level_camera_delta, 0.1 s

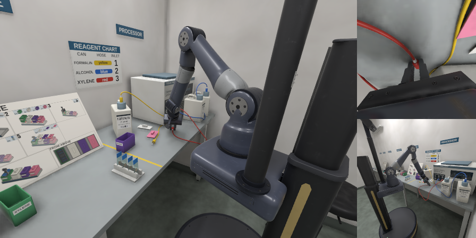R -16 432 968, 0 85 53, -100 -1 2, 16. Base. Camera 447, 2 35 94, 100 -5 0

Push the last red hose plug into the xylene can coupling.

R499501501500500500484 B500500500
